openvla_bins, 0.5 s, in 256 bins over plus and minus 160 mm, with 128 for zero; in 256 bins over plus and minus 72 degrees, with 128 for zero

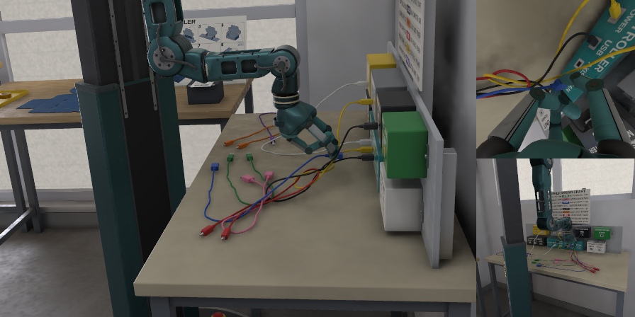R 212 -7 1413, 69 71 14, 71 -62 -34, 27, tips 0 29 107, 16 9 152, -14 8 151. Base. Camera 554, -7 -94 -33

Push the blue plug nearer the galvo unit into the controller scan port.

167 158 127 125 128 124 20 128 128 128 128 128 128 128 128 128 128 128 128
